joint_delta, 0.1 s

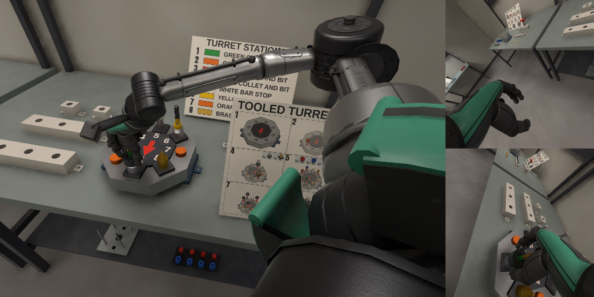R joints 118 68 -123 120 58 -54 61, 496 -243 123, -2 -2 -100, 100 5 -2, 44, tips 15 17 124, 23 76 126, 6 76 126, -10 40 63, -21 39 58. L joints 91 92 -65 114 84 -75 23, 455 406 291, -1 1 -100, -100 -1 1, 43, tips 15 -17 125, 24 -76 125, 6 -76 125, -10 -41 66, -22 -39 59. Torso joints 268. Base. Head -51 38. Camera 97 -67 510, 43 -61 -66, -78 -63 8

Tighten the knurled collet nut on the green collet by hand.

R495532505453673613145501t500500500i500500500m500500500r500500501l500500501 L500500500499500499500500t500500500m500500500r500500500l501500500 B500500500
